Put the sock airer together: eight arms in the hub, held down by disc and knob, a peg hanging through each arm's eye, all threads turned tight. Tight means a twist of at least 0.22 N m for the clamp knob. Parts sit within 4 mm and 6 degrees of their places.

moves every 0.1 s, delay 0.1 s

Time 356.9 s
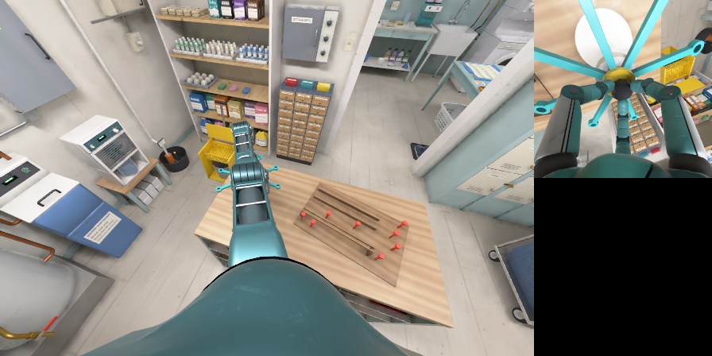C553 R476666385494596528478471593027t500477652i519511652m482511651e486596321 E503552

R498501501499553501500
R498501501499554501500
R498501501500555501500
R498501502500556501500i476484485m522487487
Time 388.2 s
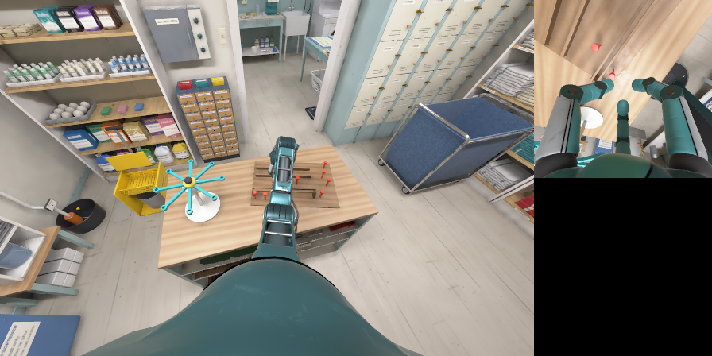C553 R513667387500600500512500401032t500475653i521512653m479512652e505623308 E503552

B539502570
B535502563
B528502552
R500498498 B521501539
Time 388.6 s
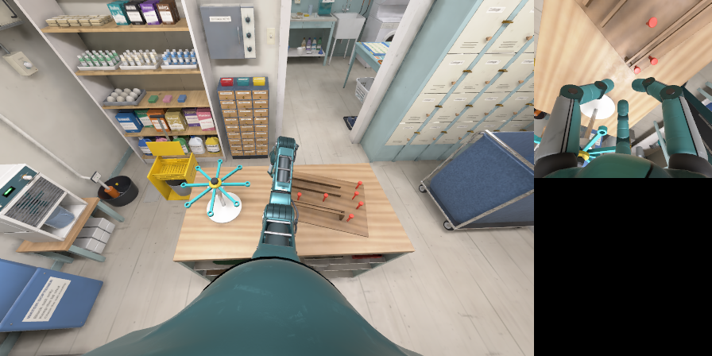C553 R513668386500600499511499401032t500475653i521512653m479512652e505623306 E503552

R501498497 B512501522
hold
R503498497
hold
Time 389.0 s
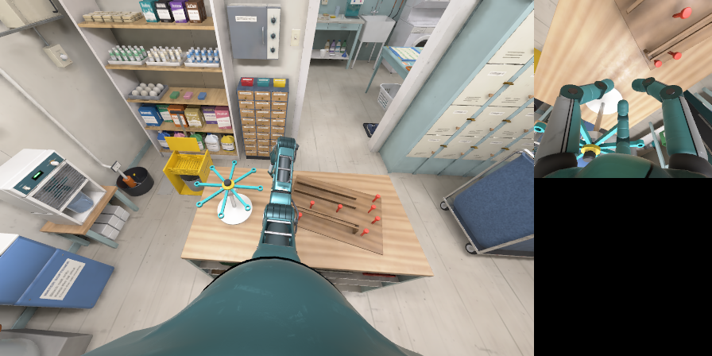C553 R513668387500600499511499401032t500475653i521512653m479512652e508623305 E503552

hold
hold
hold
hold
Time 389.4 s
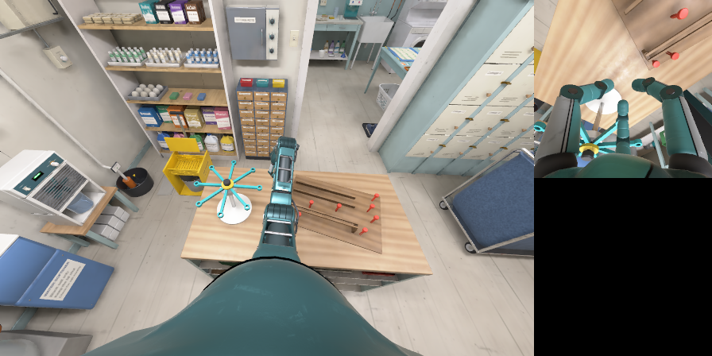C553 R513667387500600500511500401032t500475653i521512653m479512652e507623306 E503552

hold
hold
R500501499 B500500500
R500505500e500505500
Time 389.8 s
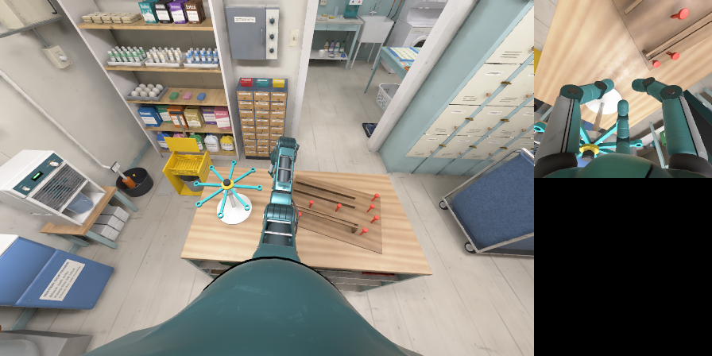C553 R513667387500600500511500401032t500475653i521512653m479512652e507623305 E503552

R500511501e500511500
R500518501e500517500
R500523500e500521500
R500526500e500523499
